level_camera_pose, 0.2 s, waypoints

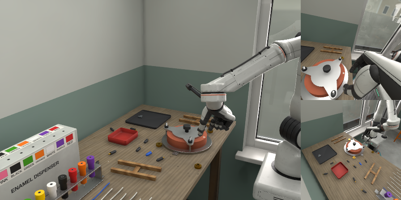R 239 535 1138, -25 92 29, 74 -1 67, 30, tips 22 31 176, 22 102 178, 9 62 104, -14 57 93, -30 55 84. Base. Camera 648, 0 33 95, 100 1 0
R560634535475592529574499567030t500500500i500500500m500500500r500500500l500500500 B500500500

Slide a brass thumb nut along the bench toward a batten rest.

R557636524466589529565500576026t500508499i501492499l501500500
